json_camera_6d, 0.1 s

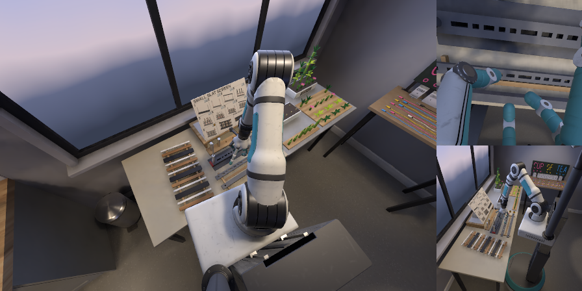R 136 34 1030, -3 57 82, 97 22 -12, 45, tips 0 -31 146, 112 -37 130, 18 24 146, -18 24 147, -109 -35 132. Base. Camera 1015, 0 -55 -83
{"arm": {"position": [0.136, 0.034, 1.030], "rotation": [0.254, -0.792, 0.555, 0.967, 0.224, -0.124], "gripper": 0.045, "thumb": [0.000, -0.031, 0.146], "index": [0.112, -0.037, 0.130], "middle": [0.018, 0.024, 0.146], "ring": [-0.018, 0.024, 0.147], "little": [-0.109, -0.035, 0.132]}, "base": [0.000, 0.000, 0.000]}

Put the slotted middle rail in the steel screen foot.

{"arm": {"position": [0.147, 0.048, 1.039], "rotation": [0.403, -0.749, 0.525, 0.915, 0.343, -0.213], "gripper": 0.045, "thumb": [0.000, -0.031, 0.146], "index": [0.112, -0.037, 0.130], "middle": [0.018, 0.024, 0.146], "ring": [-0.018, 0.024, 0.147], "little": [-0.113, -0.037, 0.129]}, "base": [0.000, 0.000, 0.000]}
